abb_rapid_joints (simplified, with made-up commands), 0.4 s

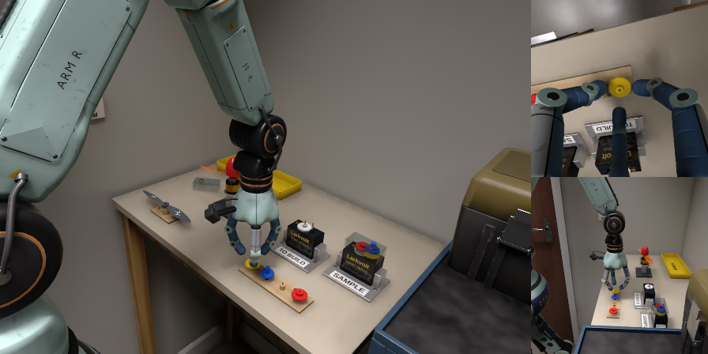R joints 0 20 125 -1 27 -46, 381 -2 47, 1 -1 -100, 68 73 0, 34, tips 0 -25 146, 22 13 146, -22 12 146. Torso joints 285. Base. Camera -65 -407 510, 68 59 -44, 67 -74 5
MoveAbsJ [0.0,20.2,124.7,-0.6,27.5,-46.3], v10, fine, tool0;
g_MoveTo 33.8;
Set_thumb [0.0,-24.7,146.1];
Set_index [21.8,12.9,146.5];
Set_middle [-21.5,12.1,146.3];
Set_torso [284.9];
Set_base [0.0,0.0,0.0];

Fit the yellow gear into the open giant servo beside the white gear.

MoveAbsJ [0.2,21.1,124.6,-0.6,26.7,-46.5], v10, fine, tool0;
g_MoveTo 34.0;
Set_thumb [0.0,-24.5,146.1];
Set_index [21.6,12.7,146.5];
Set_middle [-21.7,12.1,146.3];
